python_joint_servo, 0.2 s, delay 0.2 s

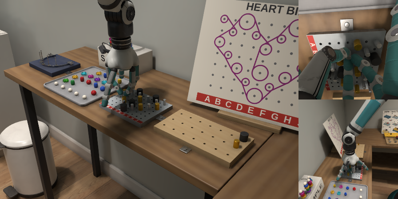R joints -12 56 87 0 38 68, 641 123 842, 0 0 -100, 55 -83 0, 6, tips 0 -10 147, 103 -33 138, 7 10 146, -6 9 147, -102 -33 138. Torso joints 756. Base. Camera 53 -538 1280, 64 60 -47, 68 -73 -1
arm.servo_j([-0.207, 0.969, 1.512, 0.003, 0.658, 1.192])
arm.gripper.move(0.006)
arm.move_thumb(0.000, -0.010, 0.147)
arm.move_index(0.103, -0.033, 0.138)
arm.move_middle(0.007, 0.010, 0.146)
arm.move_ring(-0.006, 0.009, 0.147)
arm.move_little(-0.102, -0.033, 0.138)
torso.move(0.756)
base.move(0.000, 0.000, 0.000)

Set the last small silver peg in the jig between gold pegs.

arm.servo_j([-0.206, 0.976, 1.512, 0.003, 0.650, 1.191])
arm.gripper.move(0.000)
arm.move_thumb(0.000, -0.008, 0.146)
arm.move_index(0.106, -0.034, 0.136)
arm.move_middle(0.004, 0.008, 0.145)
arm.move_ring(-0.004, 0.007, 0.146)
arm.move_little(-0.101, -0.033, 0.138)
